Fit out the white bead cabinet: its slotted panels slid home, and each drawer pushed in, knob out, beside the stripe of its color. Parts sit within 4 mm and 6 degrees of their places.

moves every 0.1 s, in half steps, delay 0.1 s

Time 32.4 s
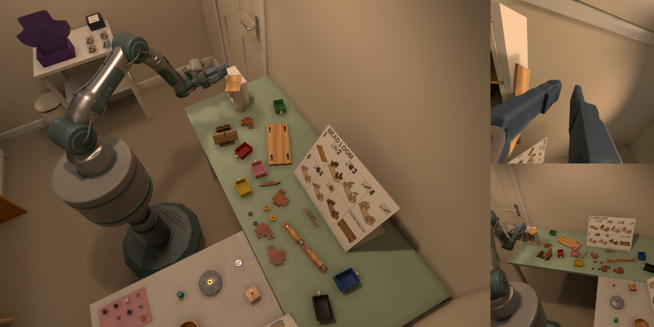C556 R453731552596478520481403487020e371659502

R447586435484546532500
R457570446487538529500
R475542466494522518500
R489516484498510508500
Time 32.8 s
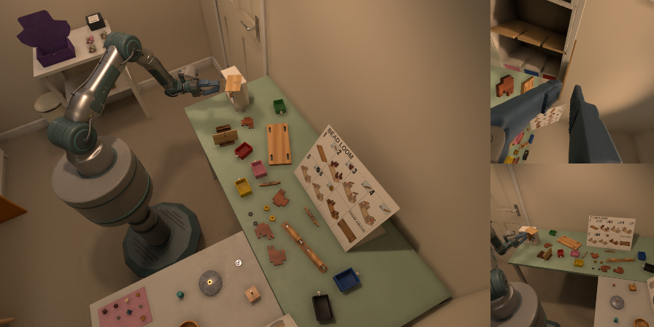C556 R443747540600498493498400500020e362661508

hold
hold
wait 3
R504498496
hold
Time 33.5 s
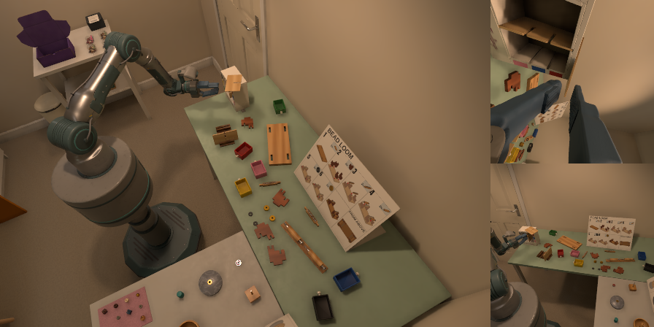C556 R443748540600500491500400501020e360661508

R504498496
hold
hold
R524498494
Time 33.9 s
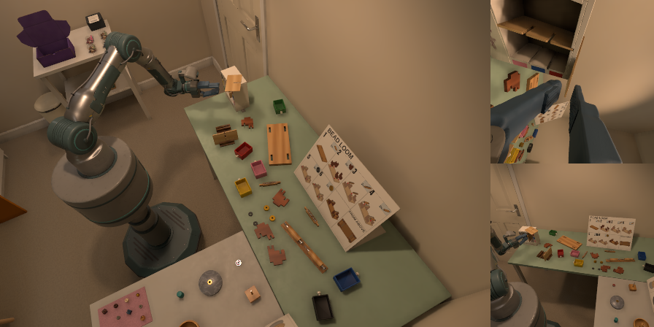C556 R443748539600500491500400501020e361661508

R547500490
R559502489500500502500
R551502492
R538500493
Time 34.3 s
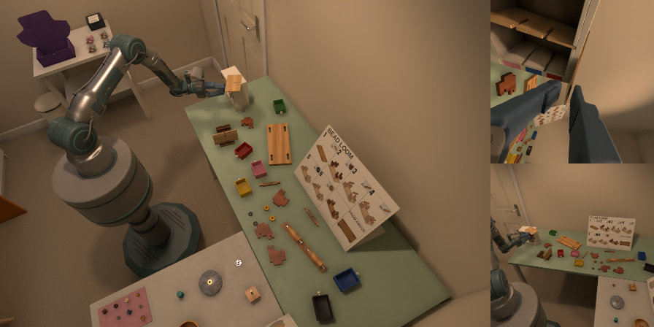C556 R451749538600500491500400501020e366663506

R528502494
R514502497
hold
hold
